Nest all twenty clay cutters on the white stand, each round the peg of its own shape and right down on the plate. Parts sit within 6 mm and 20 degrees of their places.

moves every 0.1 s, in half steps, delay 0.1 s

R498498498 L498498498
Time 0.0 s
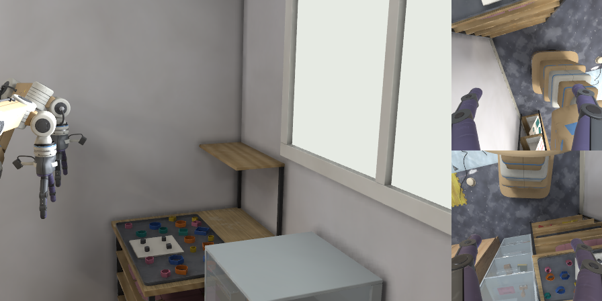C512 R376618606500600500486500599126t500426646i500574647e358549551 L365616675500600500514500401126t500575646i500426647e318549703

R496494497 L498494498
R496486497e503494505 L496486497e502490500
R496476497e507486506 L496474497e500478500
R498466498e507476508 L498466498e502468500
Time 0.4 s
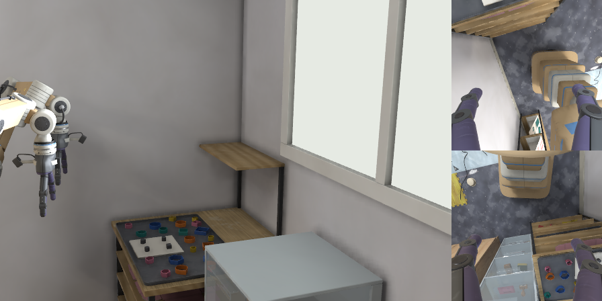C512 R376616606500600500486500599126t500426646i500574647e358548552 L364614675500600500514500401126t500575646i500426647e318548703

R498458498e502468509 L498456498e500460498
R498450498e496462509 L496448497e499454494
R496448497e494462511 L496446497e499454494
R496450497e496462509 L498448498e499454494
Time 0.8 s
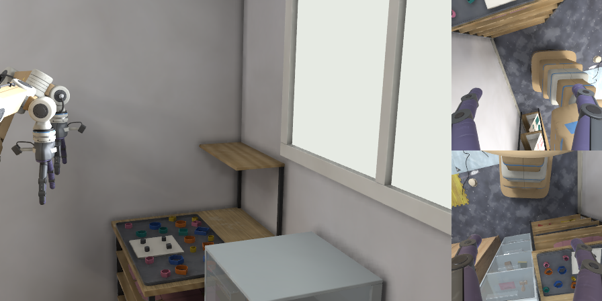C512 R376606606500600500486500599126t500426646i500574647e358541553 L364604675500600500514500401126t500575646i500426647e317540703

R498456498e498464508 L498454498e502458498
R499458496e501464506 L499458496e502460500
R498456498e499462504 L499456496e502460500
R496454497e497460504 L498454498e502458498
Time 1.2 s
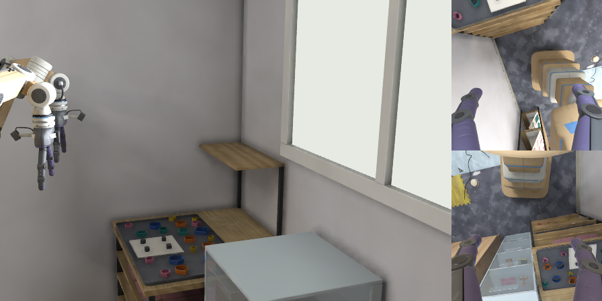C512 R376596606500600500486500599126t500426646i500574647e357533554 L365594675500600500514500401126t500575646i500426647e317530702

R496456497e497460504 L498454498e500458498
R496454497e497458504 L496454497e500456498
R499456496e497460504 L496456497e502458500
R499456496e499460504 L498454498e502458500
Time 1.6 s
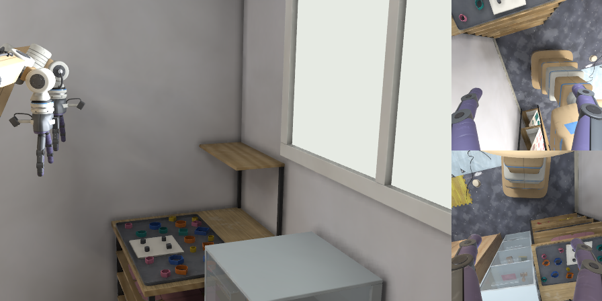C512 R376587606500600500486500599126t500426646i500574647e357523554 L364585675500600500514500401126t500575646i500426647e317520701

R498458498e500462502 L498456498e502460500
R496454497e497458504 L498454498e502458498
R496456497e497460504 L499456496e502458498
R496458497e500460502 L497456495e502460500
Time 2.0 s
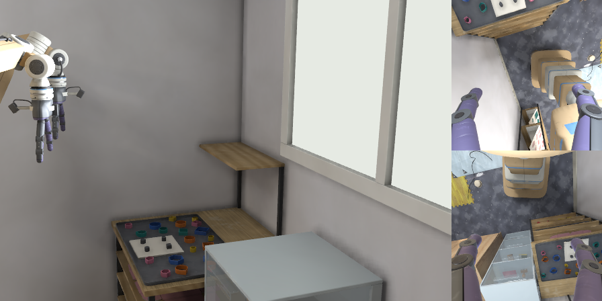C512 R376577606500600500486500599126t500426646i500574647e356514554 L365575675500600500514500401126t500575646i500426647e317511701

R499458496e499460504 L496456497e502460500
R499456496e499460504 L498456498e502460500
R498462498e504462501 L498460498e504462503
R496470497e511466498 L498470498e505466507
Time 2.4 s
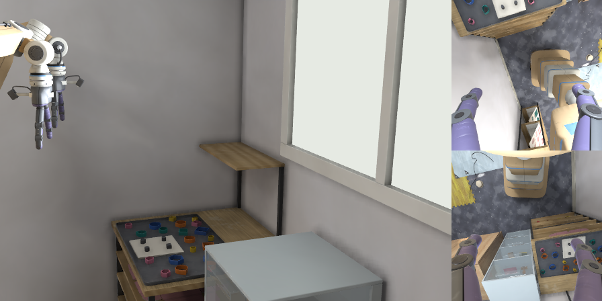C512 R376568606500600500486500599126t500426646i500574647e356505554 L365566675500600500514500401126t500575646i500426647e317502701

R497480495e508478500 L498482498e503478505
Le502492500
L496494497
hold
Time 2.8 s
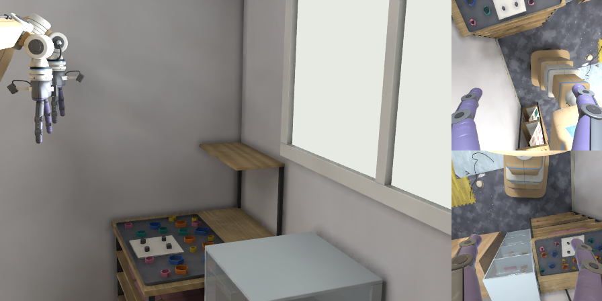C512 R376565606500600500486500599126t500426646i500574647e358500554 L365564675500600500514500401126t500575646i500426647e317497702

hold
hold
hold
B500502495
B500506488
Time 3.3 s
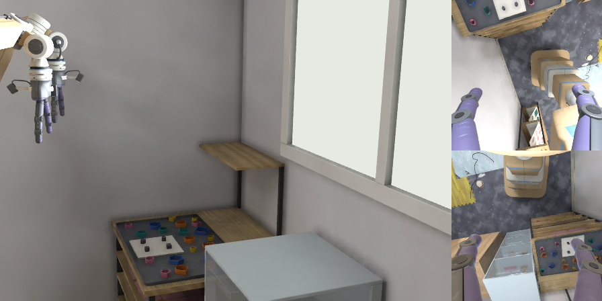C512 R376565606500600500486500599126t500426646i500574647e358500554 L365563675500600500514500401126t500575646i500426647e317497702

B499511480
B499514472
L496498499 B500518464
B500522457
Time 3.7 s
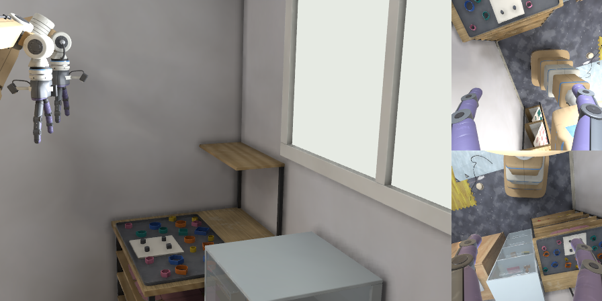C512 R376565606500600500492500600126t500426646i500574647e354500555 L369563676500600500508500400126t500575646i500426647e323497706

B499525450
B500528444
B500532438
B500535432
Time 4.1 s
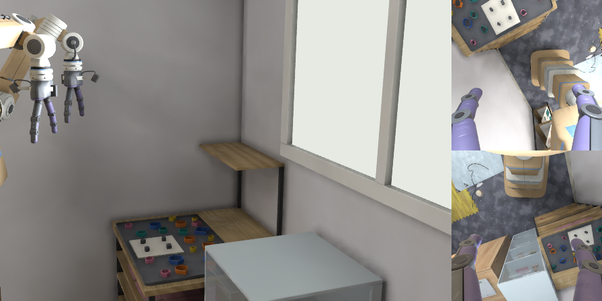C512 R376565606500600500506500600126t500426646i500574647e348500559 L379563676500600500493500400126t500575646i500426647e338497712

B500536428
B500539424
B500540422
R496498497 B501541418
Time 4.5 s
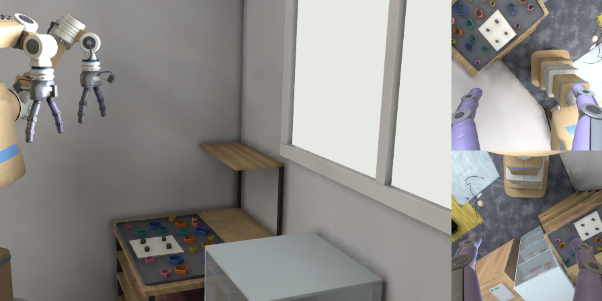C512 R377565607500600500525500597126t500426646i500574647e339500567 L393563675500600500475500403126t500575646i500426647e362497718

B501541418
B500542418
B500542418
B501542418
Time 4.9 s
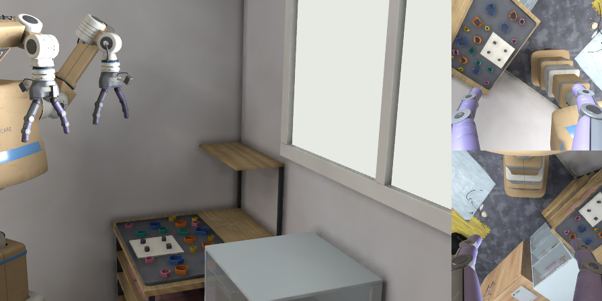C512 R378565607500600500550500586126t500426646i500574647e331500578 L412563668500600500449500414126t500575646i500426647e391497719

B501541420
B500539424
B500538425
B501535430
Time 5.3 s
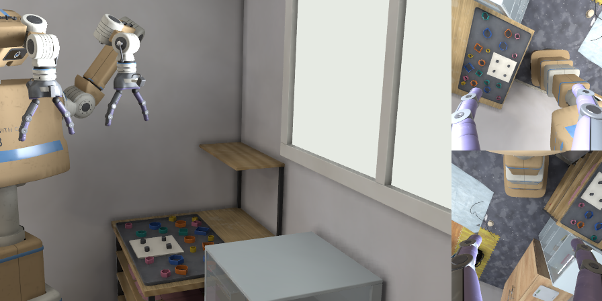C512 R378565607500600500568500574126t500426646i500574647e326500590 L424563660500600500432500427126t500575646i500426647e418497712

B500533435
B500530441
B500526448
B500523455
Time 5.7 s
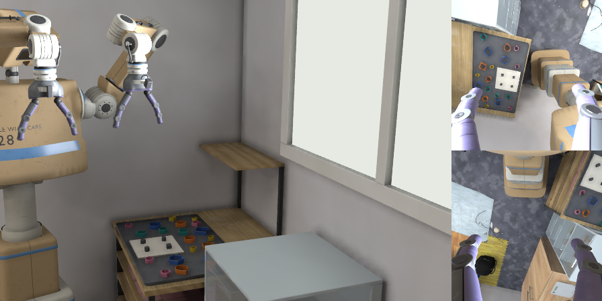C512 R379565607500600500583500556126t500426646i500574647e324500600 L436563648500600500417500444126t500575646i500426647e439497702

B499520461
B499516468
B500511477
B500507486
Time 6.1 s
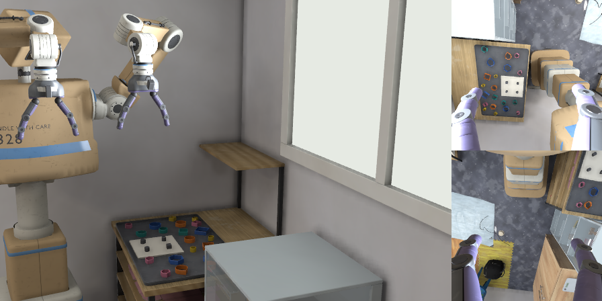C512 R379565607500600500589500546126t500426646i500574647e324500607 L440563641500600500411500454126t500575646i500426647e450497694

B500504494
hold
hold
hold
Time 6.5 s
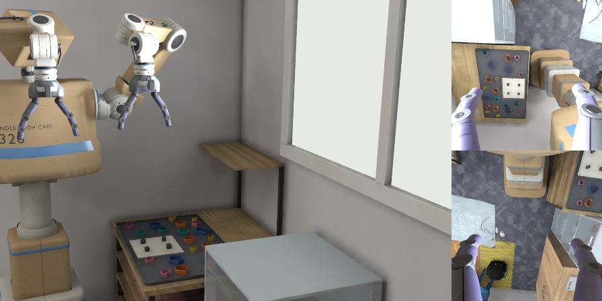C512 R379565607500600500590500544126t500426646i500574647e324500609 L441563639500600500410500457126t500575646i500426647e453497692

hold
L498502500
L501510494
L502522488502502500500
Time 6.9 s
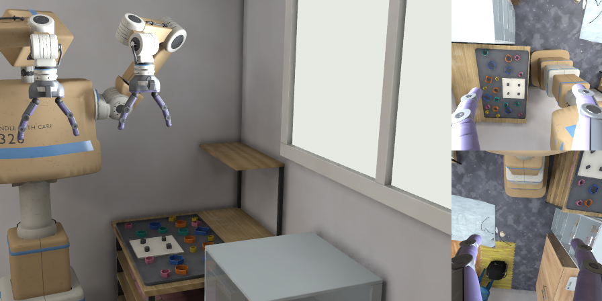C512 R379565607500600500590500544126t500426646i500574647e324500609 L441564639500600500410500457126t500575646i500426647e453497692

L505534485502502502500e526524473
L506544481502502502500e535534469
L506556479499502504500e538540467
L507568477499500504500e542548466
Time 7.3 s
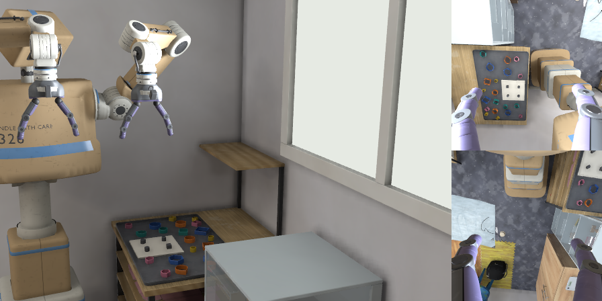C512 R379565607500600500590500544126t500426646i500574647e324500609 L443571635499600502409500458126t500575646i500426647e458501687

L506576479499498506500e544558464
L502584480499498506500e544566466
L500594482496496507500e543576470
L499602485496492507500e544586476
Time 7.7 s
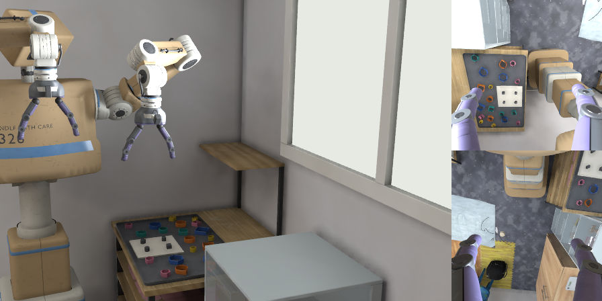C512 R379565607500600500590500544126t500426646i500574647e324500609 L445588630494600502410496457126t500575646i500426647e467513679

L497606493496488507500e542590484
L495606503496486509500e536592495
L494608511496482507500e533596507
L494606519495478505500e525594516
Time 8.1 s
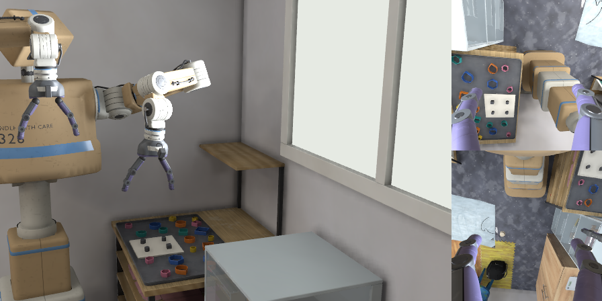C512 R379565607500600500590500544126t500426646i500574647e324500609 L445612628487599500414489450126t500575646i500426647e475532676

L494606529497476504500e523594525
L496600538498474502500e517590534
L500594547500472500500e510582539
L503586554501472496500e505570544
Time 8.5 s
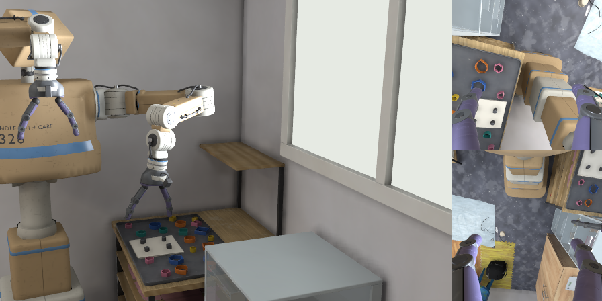C512 R379565607500600500590500544126t500426646i500574647e324500609 L444635633484599496424486436126t500575646i500426647e480552680

L504576558501472494500e502558549
L505568564504474493500e500548549
L509556563504476491500e497536544
L510546561504478491500e495530544
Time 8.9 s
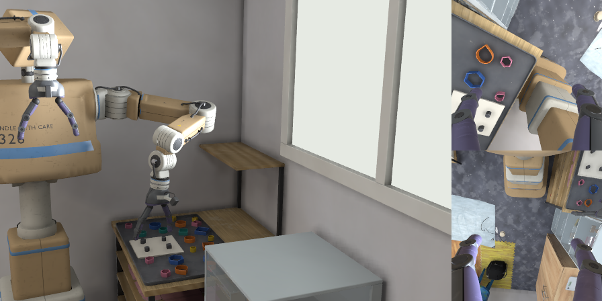C512 R379565607500600500590500544126t500426646i500574647e324500609 L446653646488599496439490422126t500575646i500426647e480565690

L510538559504482489500e496524540
L509530553504486491500e495516534
L507522544504488493500e494512527
L505514536504490493500e497508522
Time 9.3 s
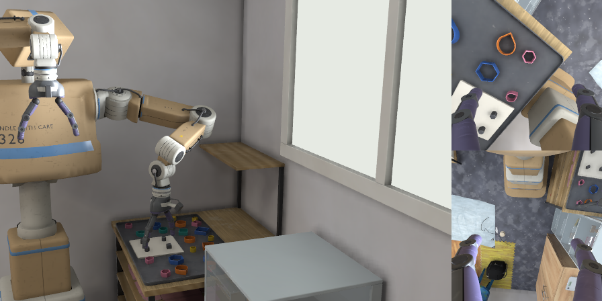C512 R379565607500600500590500544126t500426646i500574647e324500609 L448663659496600498450496413126t500575646i500426647e479570698

L503508525503494495500
L501502516501496496500
L499498506
hold
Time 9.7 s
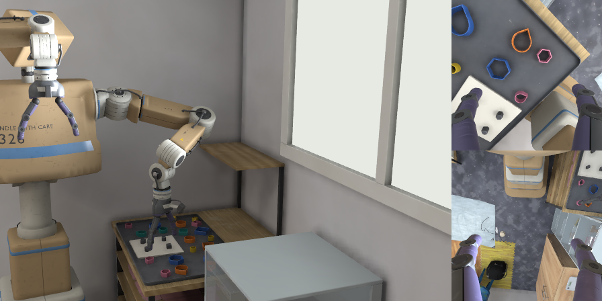C512 R379565607500600500590500544126t500426646i500574647e324500609 L450665664500600500455500411126t500575646i500426647e479571702

hold
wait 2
L496494501
hold
hold
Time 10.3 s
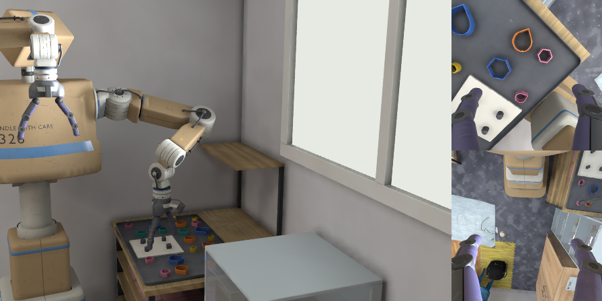C512 R379565607500600500590500544126t500426646i500574647e324500609 L450665664500600500455500411126t500575646i500426647e479571702

hold
L502500509500490500500t500488500i500512500
L510506520500478500500
L520514539500458500500t500489500i500511500
L530520553500440500500t500493499i500510499
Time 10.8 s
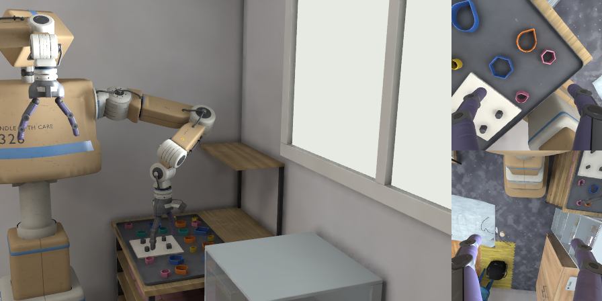C512 R379565607500600500590500544126t500426646i500574647e324500609 L451666666500600500463500407113t500565647i500435647e479571704

L536524563500430500500t500494500i500511500
L536526563500430500500t500494500i500511500
L536524561500430500500t500494500i500512500
L536522561500432498500t500493500i500512500
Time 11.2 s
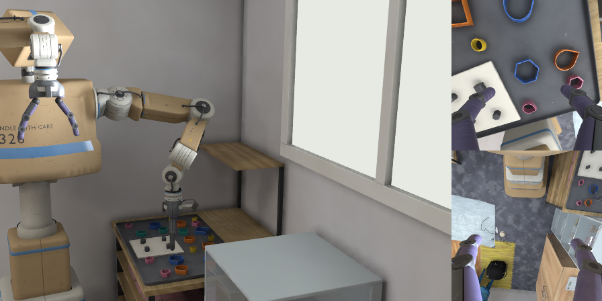C512 R379565607500600500590500544126t500426646i500574647e324500609 L458672679499600500511500401093t500557646i500447647e477565716

L536524563500432498500t500493500i500512500
L534524560498432500500t500492500i500512500
L533524558498434500500t500492500i500512500
L530520553500442500500t500492500i500511500
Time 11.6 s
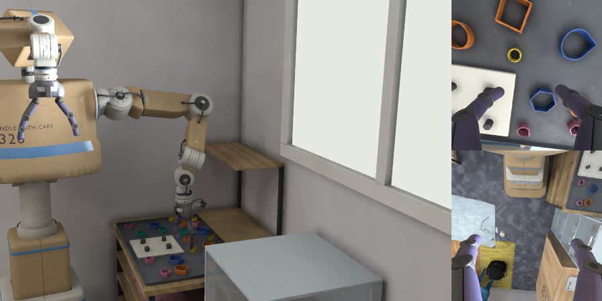C512 R379565607500600500590500544126t500426646i500574647e324500608 L467678692500600501559501419071t500548646i500461647e475561722

L521514537500460500500t500492500i500505500
L510508522500476498500t500489500i500504500
L502502511500488498500t500488500
L499498504t500497499i500508498
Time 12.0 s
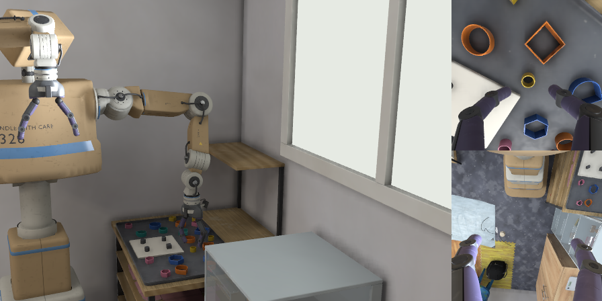C512 R379565607500600500590500544126t500426646i500574647e324500608 L472682701500600501582501442052t500538646i500470647e475560723

Lt500488497i500522493
Lt500495499i500507499
L498498500t500498501i500494502
L500502500
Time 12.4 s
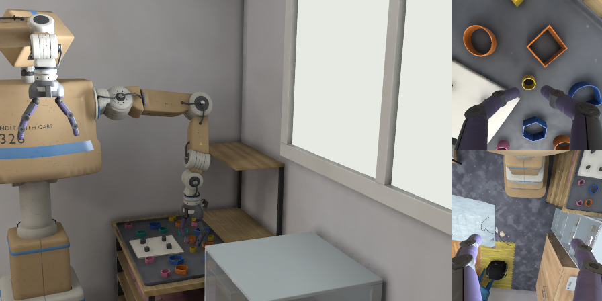C512 R379565607500600500590500544126t500426646i500574647e324500608 L472682701500600501583501444025t500526644i500485643e475560723

L502504500498502500500
L500506502
L498508502i500498500
L498508500
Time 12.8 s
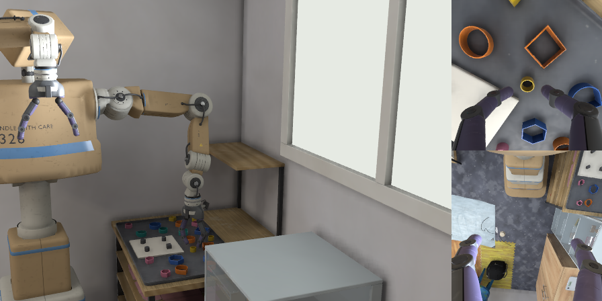C512 R379565607500600500590500544126t500426646i500574647e324500608 L473684701500600500582500443040t500529646i500473647e475561723

L498508500
L498508502
L498508502
L498508500
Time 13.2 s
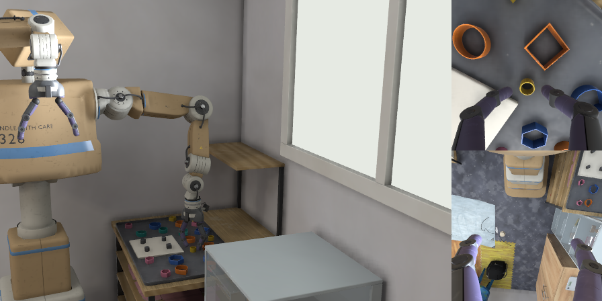C512 R379565607500600500590500544126t500426646i500574647e324500608 L473686701500600500582500443041t500529646i500471647e475563722

L498508500
L498506502
L498504502
L498504502
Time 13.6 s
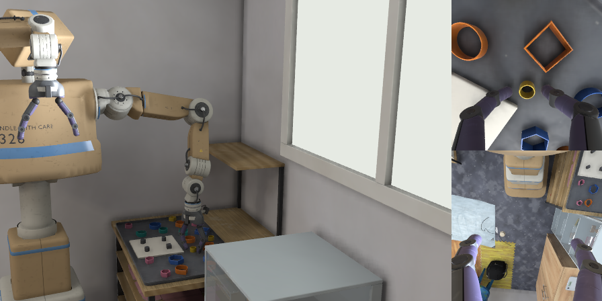C512 R379565607500600500590500544126t500426646i500574647e324500608 L473689701500600500582500443041t500529646i500471647e475565721

L498496500
hold
hold
hold
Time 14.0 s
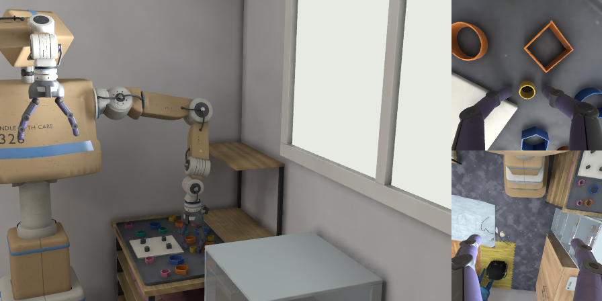C512 R379565607500600500590500544126t500426646i500574647e324500609 L473689701500600500582500443042t500529646i500471647e475565721

hold
hold
L500496500t500495500i500505500
L500494500500498500500
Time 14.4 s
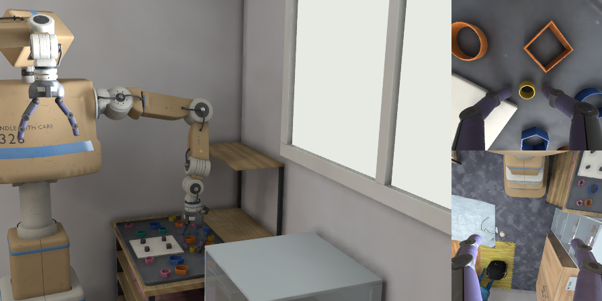C512 R379565607500600500590500544126t500426646i500574647e324500608 L473689701500600500582500443041t500529646i500471647e475565721

Lt500495500i500505500
Lt500495500i500505500
L498496502t500495500i500505500
Lt500495500i500505500
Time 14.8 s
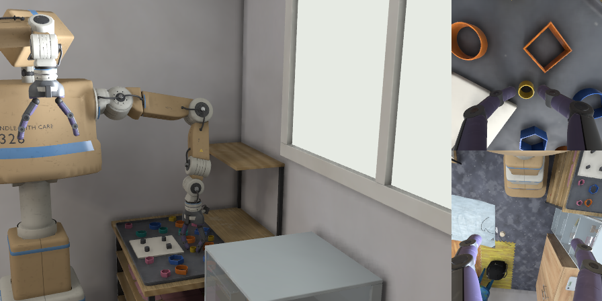C512 R379565607500600500590500544126t500426646i500574647e324500608 L473688701500600500583500444028t500522646i500477647e475565721

Lt500495500i500505500
Lt500495500i500505500
Lt500499500i500501500
L498494500t500496498i500506498
L498478500t500493497i500511496
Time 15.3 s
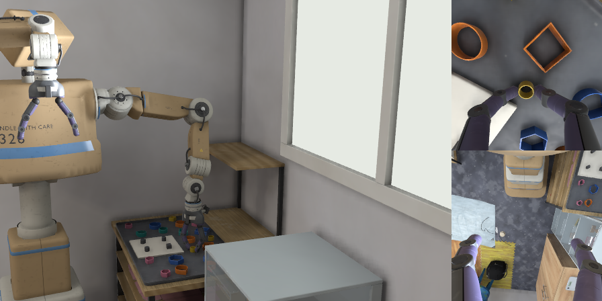C512 R379565607500600500590500544126t500426646i500574647e324500608 L473688701500600500583500444020t500518647i500481647e475565721

L496462501t500491496i500514494
L486450509i500513495
L474450519t500491497i500513495
L452464535
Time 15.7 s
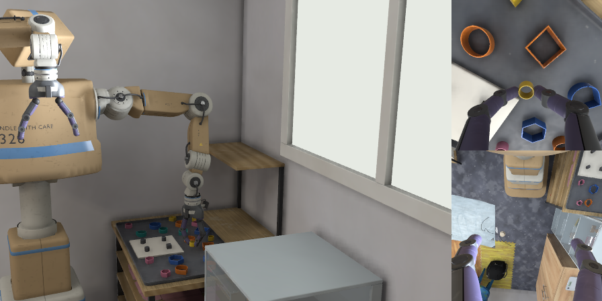C512 R379565607500600500590500544126t500426646i500574647e324500608 L472681701500600500583500444018t500517646i500482646e475559724

L430478549
L419488555
L421496555
L426506550
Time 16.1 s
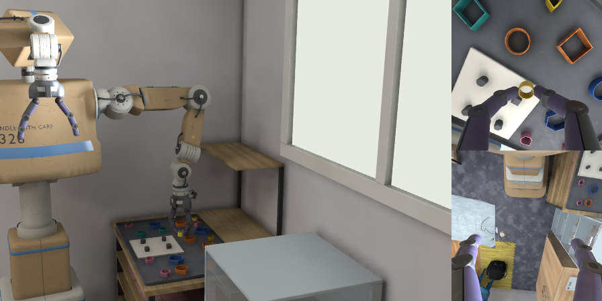C512 R379565607500600500590500544126t500426646i500574647e324500608 L459676711500600500583500444018t500517646i500482646e473553728

L436512544
L452516535
L471516522
L484510509
